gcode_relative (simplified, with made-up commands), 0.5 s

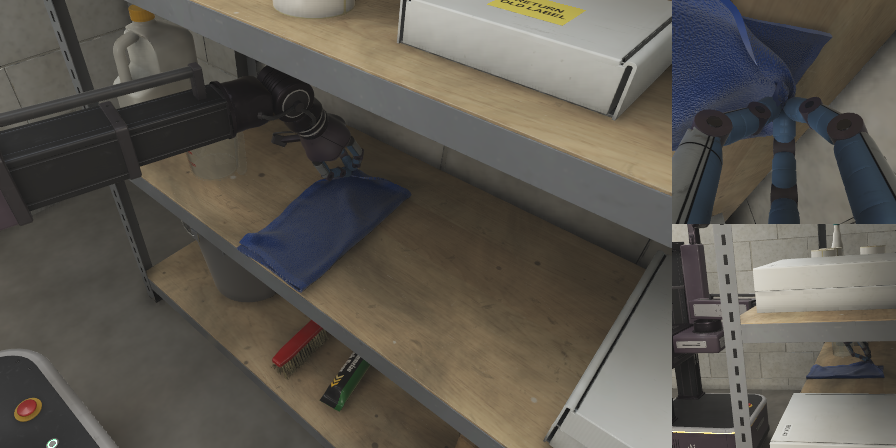R 846 -183 592, 57 -6 -82, 82 -1 57, 0, tips 0 -12 148, 8 4 149, -2 2 146. Camera 223 -709 1176, 55 50 -67, 67 -74 1

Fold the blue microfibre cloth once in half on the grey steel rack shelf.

G91 G1 X5.7 Y6.8 Z-19.3 A6.1 B9.9 C-0.1 S0.0
